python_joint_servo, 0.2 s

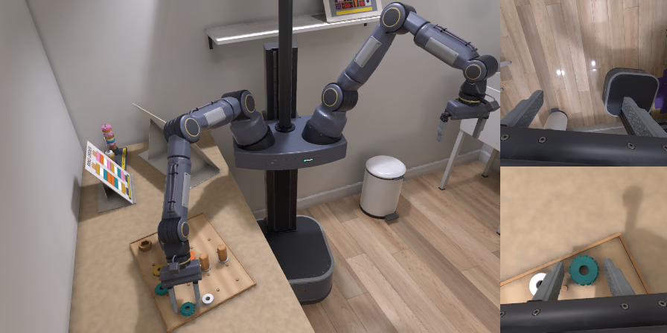R joints 29 70 12 50 -20 29 153, 708 -405 831, 49 7 -87, 14 -99 0, 54. L joints 31 13 -2 83 -17 73 -30, 388 498 1120, 0 0 -100, 0 -100 0, 110. Torso joints 588. Base. Camera 1331 -228 1730, -82 4 -57, 8 100 -5
right.servo_j([0.507, 1.217, 0.201, 0.868, -0.344, 0.500, 2.674])
right.gripper.move(0.054)
left.servo_j([0.537, 0.229, -0.041, 1.456, -0.295, 1.274, -0.516])
left.gripper.move(0.110)
torso.move(0.588)
base.move(0.000, 0.000, 0.000)

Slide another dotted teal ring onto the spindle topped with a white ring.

right.servo_j([0.509, 1.222, 0.204, 0.861, -0.342, 0.503, 2.671])
right.gripper.move(0.014)
